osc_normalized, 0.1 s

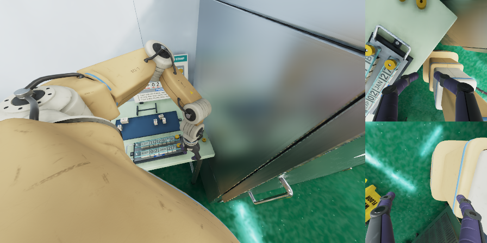R -3 -304 596, 0 0 -100, 0 100 0, 126, tips 0 -74 146, 0 74 147. L 284 210 933, 0 1 -100, 7 -100 -1, 31, tips 0 24 145, 0 -24 146. Base. Head 43 50. Camera 69 52 1519, 46 44 -77, 68 -73 0

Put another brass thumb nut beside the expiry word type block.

[0.000, 0.000, 0.000, 0.000, 0.000, 0.000, -1.00, 0.000, 0.000, 0.000, 0.000, 0.000, 0.000, 0.102, 0.012, -0.017, 0.000, -0.006, 0.282, 0.51, 0.000, 0.000, 0.000, 0.000, 0.000, 0.000, 0.000, 0.000, 0.000, 0.000, 0.000]
